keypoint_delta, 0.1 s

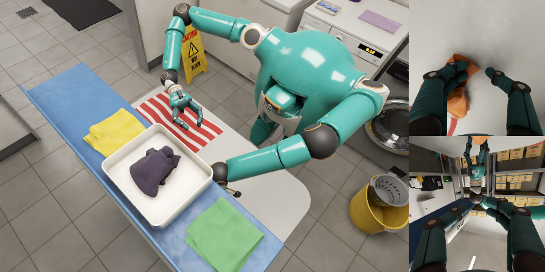R -27 773 563, 42 9 -90, 91 0 42, 32, tips 0 -25 145, 12 24 147, -12 25 147. L 72 965 352, 2 100 4, -44 5 -89, 30, tips 0 25 146, 12 -23 147, -12 -23 147. Base. Camera 1809, 2 83 55, 100 -2 0

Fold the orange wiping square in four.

R500500500504500502496500498t500500501i500500500m500500500 L500503501498501496502501504t500500500i500500500m500500500 B500500500
